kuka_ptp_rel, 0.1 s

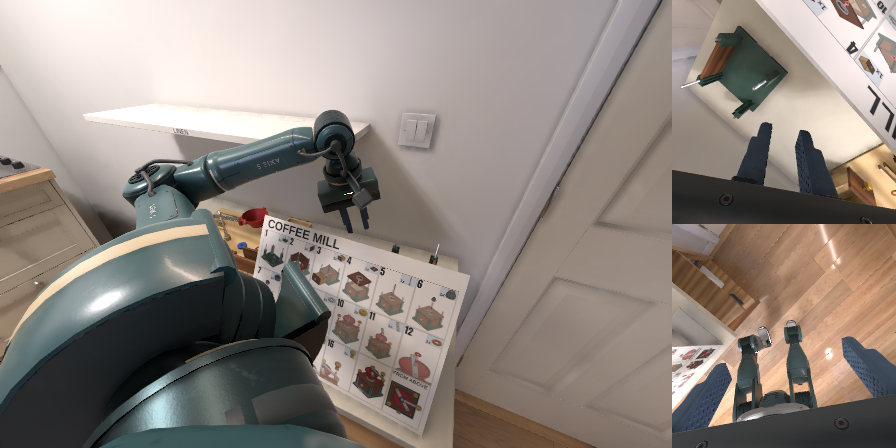R joints 136 36 -104 99 -52 98 -119, 391 -143 418, 0 0 -100, 0 -100 0, 110. L joints 126 98 -108 126 -93 92 -90, 353 418 257, 30 2 -95, -85 47 -26, 25. Torso joints 411. Base. Head 57 34. Camera 77 74 557, 45 69 -56, 84 -54 0

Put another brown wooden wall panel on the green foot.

R: PTP_REL {A1 0.00, A2 0.04, A3 0.00, A4 0.09, A5 -0.01, A6 -0.04, A7 0.04}
L: PTP_REL {A1 1.41, A2 5.38, A3 2.75, A4 1.10, A5 -1.29, A6 2.20, A7 0.87}
